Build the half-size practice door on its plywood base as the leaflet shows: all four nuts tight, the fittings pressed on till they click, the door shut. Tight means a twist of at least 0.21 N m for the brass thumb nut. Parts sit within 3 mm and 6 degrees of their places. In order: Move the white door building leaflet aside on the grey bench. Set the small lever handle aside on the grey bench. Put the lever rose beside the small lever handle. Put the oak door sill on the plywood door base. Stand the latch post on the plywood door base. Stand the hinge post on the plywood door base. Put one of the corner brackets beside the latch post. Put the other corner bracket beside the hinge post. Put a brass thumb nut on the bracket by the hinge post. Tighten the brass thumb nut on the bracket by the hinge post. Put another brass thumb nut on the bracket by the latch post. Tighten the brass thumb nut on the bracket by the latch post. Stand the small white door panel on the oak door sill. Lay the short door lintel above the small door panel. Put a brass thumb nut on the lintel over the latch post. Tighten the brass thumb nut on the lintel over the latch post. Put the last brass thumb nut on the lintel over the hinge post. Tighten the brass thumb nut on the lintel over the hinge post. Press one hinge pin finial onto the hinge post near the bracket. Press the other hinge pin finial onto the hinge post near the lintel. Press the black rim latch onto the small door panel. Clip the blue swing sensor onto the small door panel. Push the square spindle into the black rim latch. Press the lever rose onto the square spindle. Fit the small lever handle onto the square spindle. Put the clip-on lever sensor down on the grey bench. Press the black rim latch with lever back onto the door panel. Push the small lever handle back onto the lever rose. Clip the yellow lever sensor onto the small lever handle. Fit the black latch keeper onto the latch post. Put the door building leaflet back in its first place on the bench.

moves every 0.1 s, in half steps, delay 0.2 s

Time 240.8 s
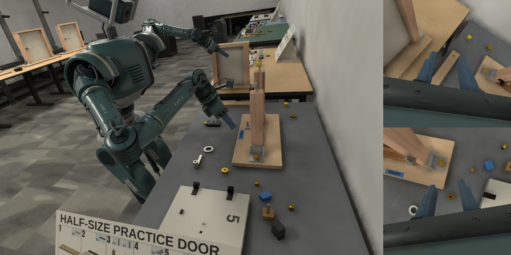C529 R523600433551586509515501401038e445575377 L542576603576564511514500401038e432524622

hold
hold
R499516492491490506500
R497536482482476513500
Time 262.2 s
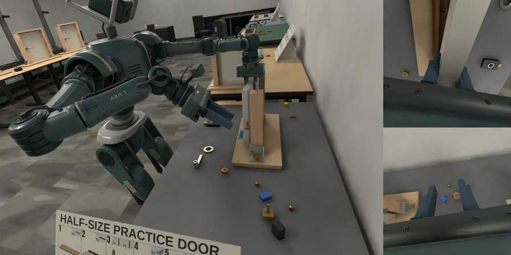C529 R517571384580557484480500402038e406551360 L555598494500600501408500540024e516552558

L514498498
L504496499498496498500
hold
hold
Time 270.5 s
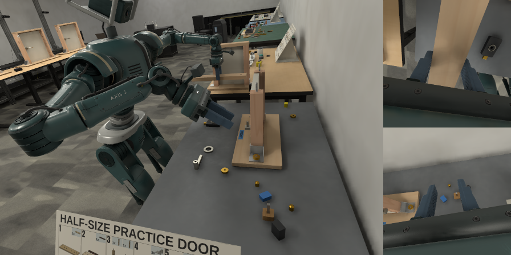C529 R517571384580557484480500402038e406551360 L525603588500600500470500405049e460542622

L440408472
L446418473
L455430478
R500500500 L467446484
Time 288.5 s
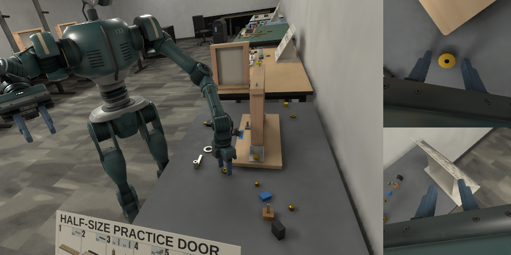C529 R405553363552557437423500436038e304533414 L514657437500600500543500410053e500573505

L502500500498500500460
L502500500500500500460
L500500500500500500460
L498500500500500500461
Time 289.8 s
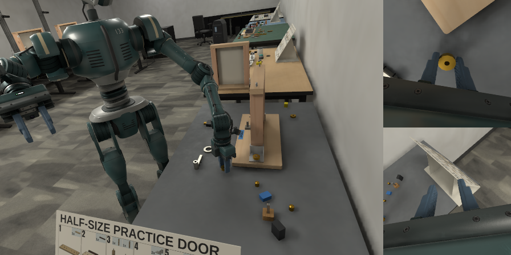C529 R405553363552557437423500436038e304533414 L514654438500600500543500410029e502573506

L500462498
L500480500
hold
hold
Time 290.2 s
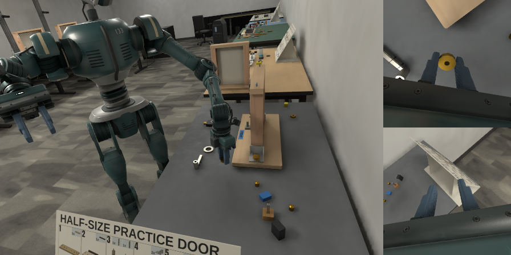C529 R405553363552557437423500436038e304533414 L514644437500600500543500410029e506569509

hold
L506486500
L514468500500498500500
L524446502500496498500
L530430504502496498500e526466508
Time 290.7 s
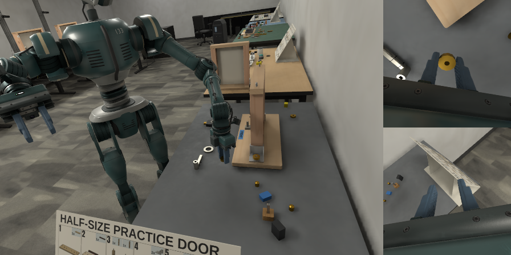C529 R405553363552557437423500436038e304533414 L514642437500600500543500410029e506569510

L536414505502496498500e530458508
L540404503502494496500e528456506
L542402503502494496500
L542402505502496498500
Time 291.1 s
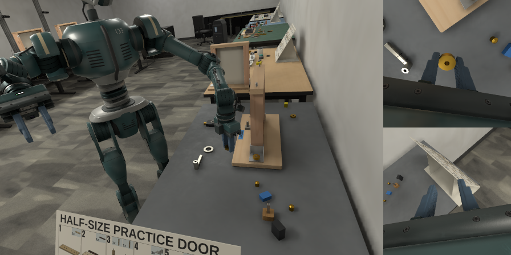C529 R405553363552557437423500436038e304533414 L521628438501600500546500411028e512562512

L544402507502496498500
L542402509502494496500
L542402515500492498500
L542404519500490498500
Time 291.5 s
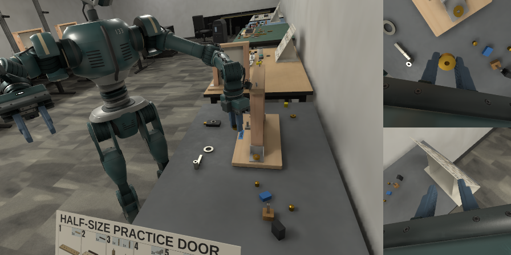C529 R405553363552557437423500436038e304533414 L530606439504600502549500413028e516553512

L544404521500490498500e516450506
L544406525502490500500
L545408531502488500500
L543414539500488500500
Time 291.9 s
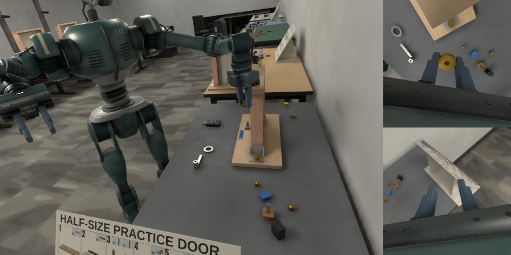C529 R406553363552557437423500436038e304533414 L539585443505600502555499416028e520544514

L541424555498484504500e517456538
L539440567496482508500e517464556
L529474558496484506500e513484550
L517504538498490504500
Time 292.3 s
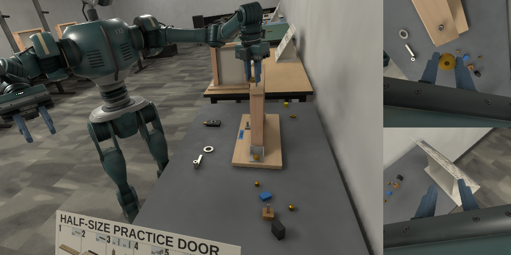C529 R405553363552557437423500436038e304533414 L548567452504600502563499422028e523534518

L510524518
L504526506500498502500
L500518502
hold
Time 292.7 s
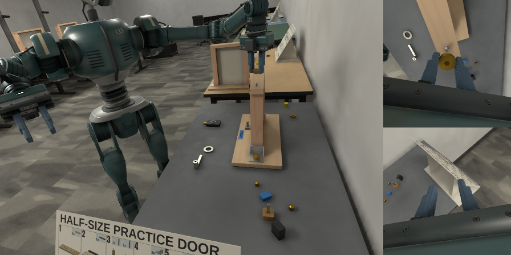C529 R405553363552557437423500436038e304533414 L552565461500600500569500428028e525533527

hold
hold
L500512498
L502522498
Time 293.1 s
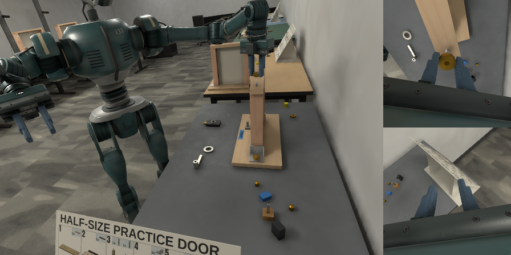C529 R405553363552557437423500436038e304533414 L552568461500600500569500428028e525534527

L502524498
L500518500
L498510500
hold
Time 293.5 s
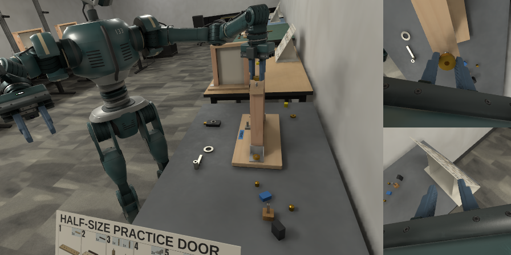C529 R405553363552557437423500436038e304533414 L553572461500600500569500428028e524536527

L500500500
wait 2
L500504500
L500508500
L500510500
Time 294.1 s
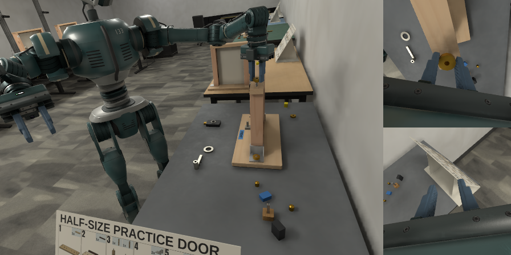C529 R405553363552557437423500436038e304533414 L552573461500600500569500428028e524536528

L500510500
hold
hold
hold
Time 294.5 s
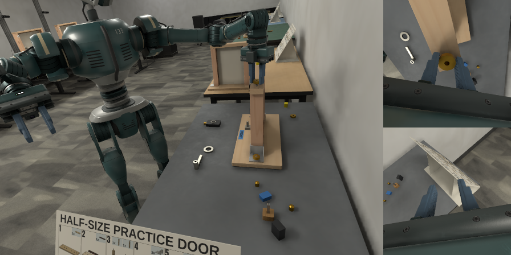C529 R405553363552557437423500436038e304533414 L552575461500600500569500428028e524537528

L500506502
L500510502
L502508500
L502506500
hold
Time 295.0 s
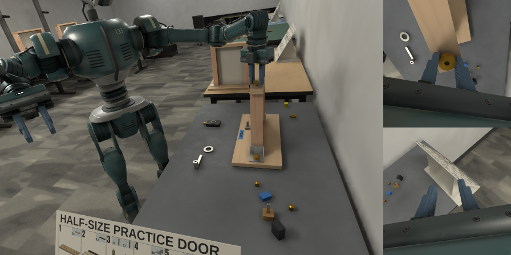C529 R405553363552557437423500436038e304533414 L552576461500600500569500428028e524537528

hold
L500504500500524500500
L500502500500554500500
L500502500500584500500
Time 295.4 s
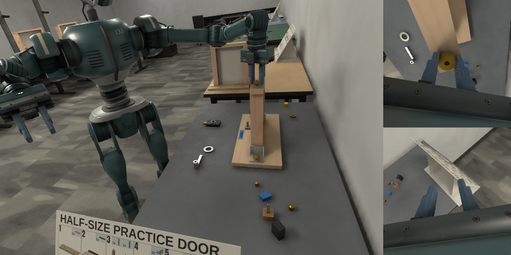C529 R405553363552557437423500436038e304533414 L552575461500600500568500427028e524537528

L500500502500608500500e502490500
L500502502500618500500
L500502500500618500500
L500502500500618500500
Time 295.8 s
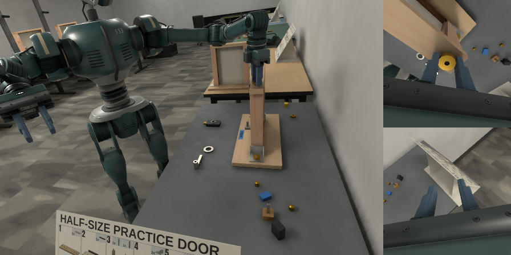C529 R405553363552557437423500436038e304533414 L552576461499600500508500400028e524537528

L500502500500620500500
L500502502500620500500e502490502
L500502502500620500500
L500502502500620502500
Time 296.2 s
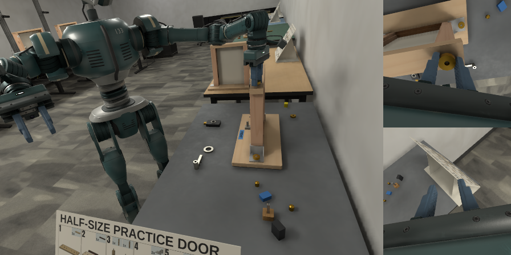C529 R405553363552557437423500436038e304533414 L552576461500600501428500431028e525536528

L500502500502620500500
L500502500502620500500
L502502502500620500500e502492502
L502500502500618500500
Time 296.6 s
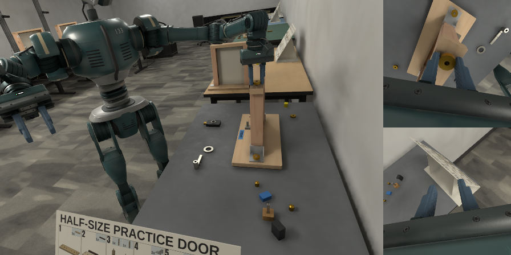C529 R405553363552557437423500436038e304533414 L552576461500600501401500513028e525535529

L500502502500618500500
L500502500500620500500
L500502500502620500500
L500502500502620500500e500494502
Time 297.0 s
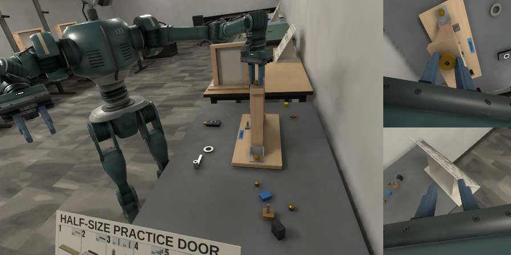C529 R405553363552557437423500436038e304533414 L552576461501600501447500585028e525534529

L500502500500620500500
L502500502500618500500
L502500500502614500500
L500500500502596500500
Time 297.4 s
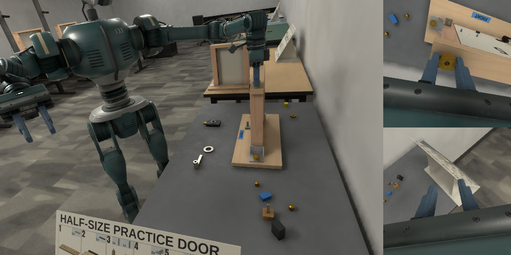C529 R405553363552557437423500436038e304533414 L552576461501600500533500594028e525533530

L500500500500570500500e500494504
L500500500500536500500
L500500500500512500500
hold
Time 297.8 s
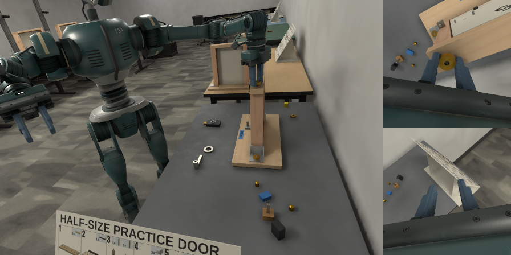C529 R405553363552557437423500436038e304533414 L552576461501600500582500557028e525532530

hold
L500504500500476500515
L500506500500446500509
L500506500502416500500
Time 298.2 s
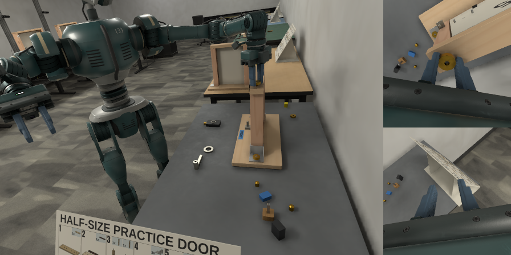C529 R405553363552557437423500436038e304533414 L552576461501600500582500557028e525532530

L500502500502394500500
L500500500500382500500e500500500
L500500500500380500500
L500498500500380500500
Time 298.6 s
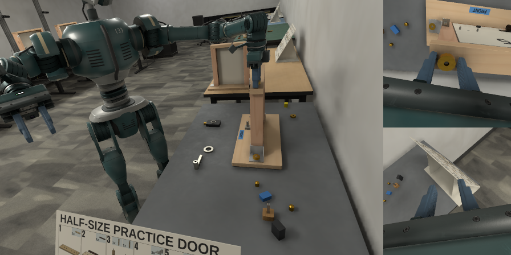C529 R405553363552557437423500436038e304533414 L552577461501600501529499596037e525533530

L500500498500382500500
L500500500502382500500
L500500500502380500500e500496494
L500500500500380500500
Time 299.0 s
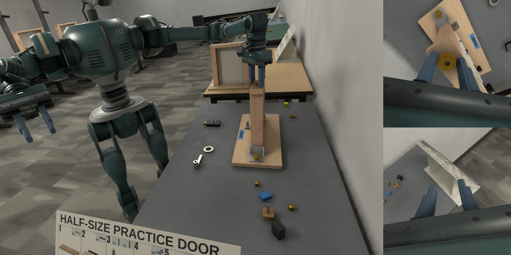C529 R405553363552557437423500436038e304533414 L552577461501600501444499583037e525534529

L500500500500380500500
L500500500500380500500
L500500500500380500500
L500500500502382500500
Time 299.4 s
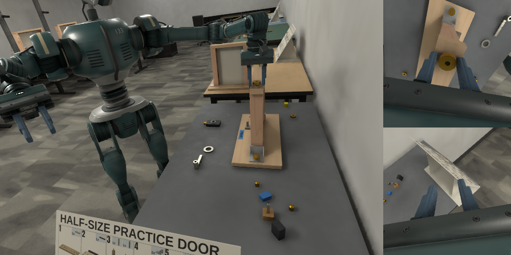C529 R405553363552557437423500436038e304533414 L552577461500600502400500508037e525534529

L500500500502382500500e500500496
L500500500500380500500
L500500502500380500500
L500500502500380500500
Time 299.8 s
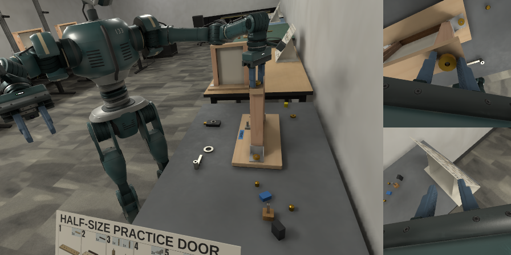C529 R405553363552557437423500436038e304533414 L552576461499600501431501428037e525535528

L500500500500380500500
L500500500500380500500e500502504
L500500500500386500500
L500498500500406500500
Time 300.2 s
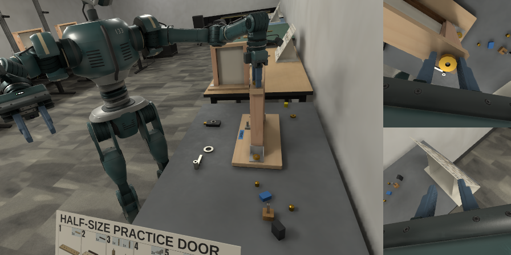C529 R405553363552557437423500436038e304533414 L552577461499600500513500401037e524537528

L500500500500436500485
L500500498500488500500
L500500498500538500500
L500500500500580500500
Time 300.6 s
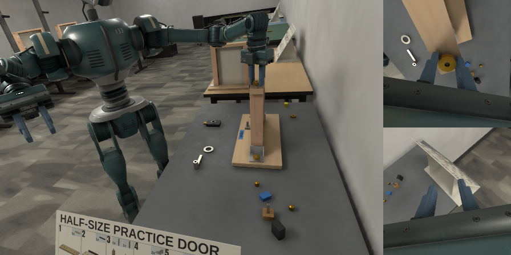C529 R405553363552557437423500436038e304533414 L552576461500600500566500425029e524538529

L500500500500608500500e502488500
L500500500500618500491
L500500500500620500500
L500500500500620500500
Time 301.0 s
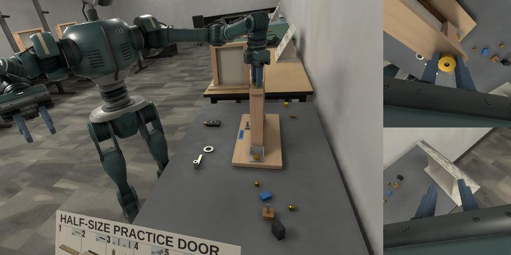C529 R405553363552557437423500436038e304533414 L552576461499600500508500400028e524537528

L500500500500620500500
L498500502500620500500
L498500502500620500500e502490502
L500500500500618500500
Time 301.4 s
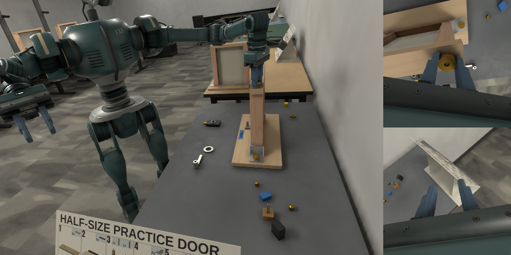C529 R405553363552557437423500436038e304533414 L552576461499600501428500431028e525536528

L500500500500618502500
L500500502500620500500
L500500502500620500500
L500500502500620500500e502492502
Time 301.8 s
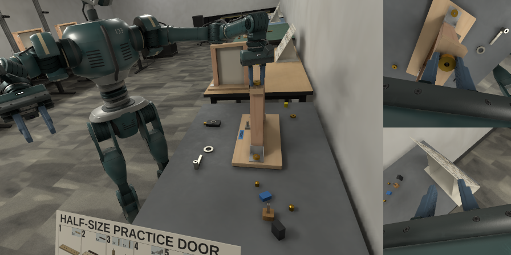C529 R405553363552557437423500436038e304533414 L552576461500600502401500512028e525535528

L500500500500620500500
L500500500500620500500
L500500500500620500500
L500500500500620502500
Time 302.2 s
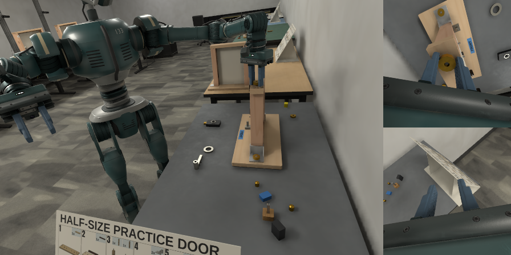C529 R405553363552557437423500436038e304533414 L552576461501600501447500585028e525534529

L500500500500620500500e502490502
L500500500500620500500
L500500502500614500500
L500500502500594500500
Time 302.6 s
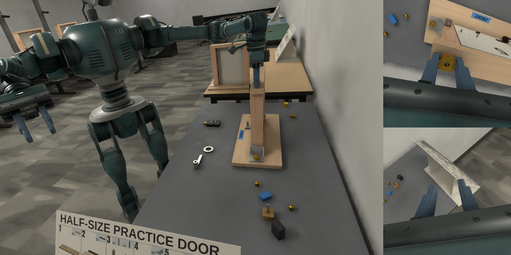C529 R405553363552557437423500436038e304533414 L552577461501600500533499594028e525533530

L500500500500570500500
L500500500500538500500
hold
hold
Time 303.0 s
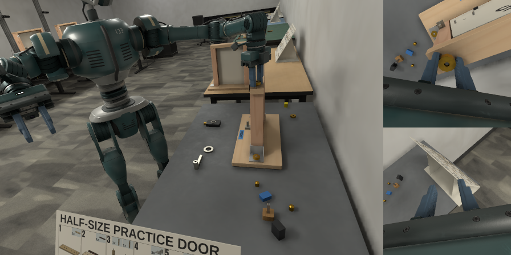C529 R405553363552557437423500436038e304533414 L552577461501600500582499557028e525532530

L500500500500476500514
L500500500500446500509
L500500500500416500500
L500500500500394500500e500500498
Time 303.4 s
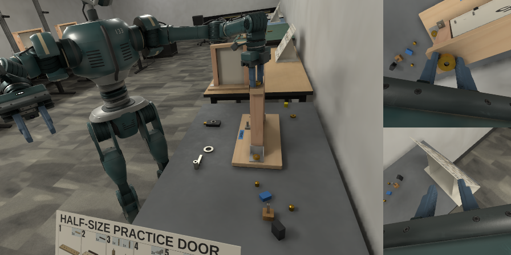C529 R405553363552557437423500436038e304533414 L552577461501600500575499566035e525533530

L500500500500384500500
L500500498500380500500
L500500498502380500500
L500500500502380500500e500498492
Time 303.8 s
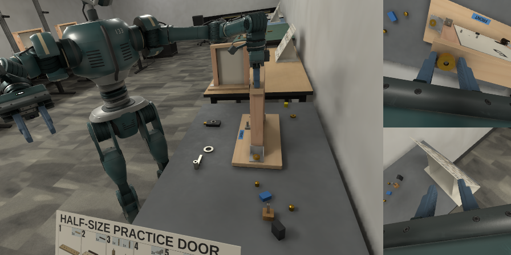C529 R405553363552557437423500436038e304533414 L552577461501600500507499600037e525533530

L500500500500380500500
L500498500500380500500
L500500500500380500500
L500500500500382500500
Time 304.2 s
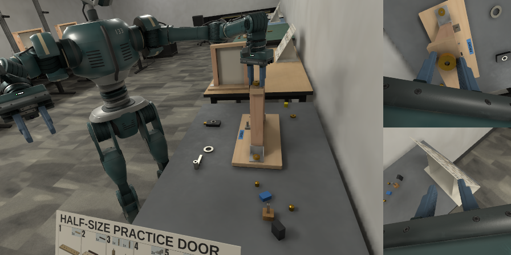C529 R405553363552557437423500436038e304533414 L552577461501600502427500568037e525534529

L500500500500382500500e500500500
L502500500500380500500
L502500502500380500500
L500500500500380500500
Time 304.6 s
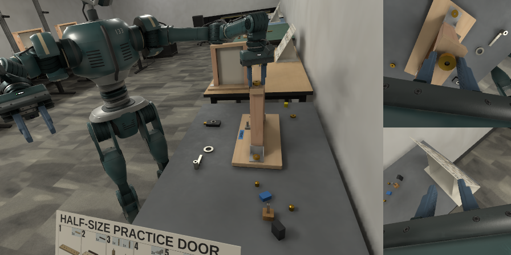C529 R405553363552557437423500436038e304533414 L552576461500600501401500486037e525535528

L500500500500380500500e500502500
L500500500500380500500
L500500500500382500500
L498500500500382502500
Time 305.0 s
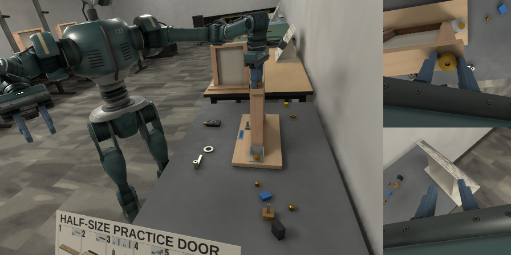C529 R405553363552557437423500436038e304533414 L552576461500600501449500414037e525536528

L500500500500380500500e500502504
L500500500500384500500
L500498500500406500500
L500500500500436500485
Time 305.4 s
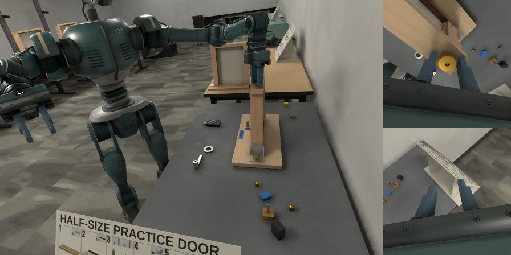C529 R405553363552557437423500436038e304533414 L552576461500600500534500406037e524537529

L500500500500488500500
L500500500500538500500
L500500500500580500500
L500500500500606500500
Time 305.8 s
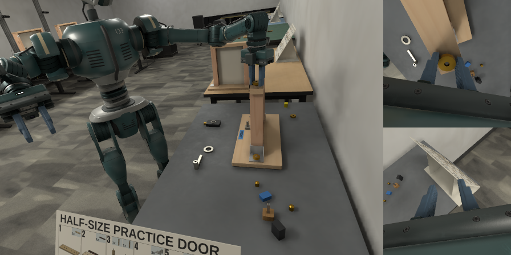C529 R405553363552557437423500436038e304533414 L552576461500600500560500420029e524538529

L500500500500618500500e502488498
L500500500500620500490
L500500500500620500500
L498500500500620500500
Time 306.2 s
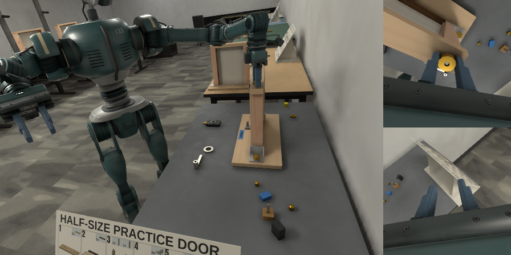C529 R405553363552557437423500436038e304533414 L552576461499600500487500401029e524536528

L498500500500620500500
L500500502500620500500
L500500502500620500500e502490502
L500500502500620500500
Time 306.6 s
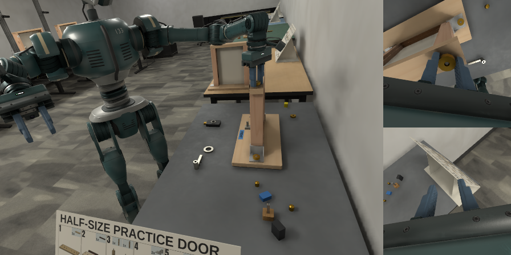C529 R405553363552557437423500436038e304533414 L552576461500600501414500448029e525536528

L500500502500620500500
L500500500500618500500
L500500500502618500500
L500500500502620500500e500492502
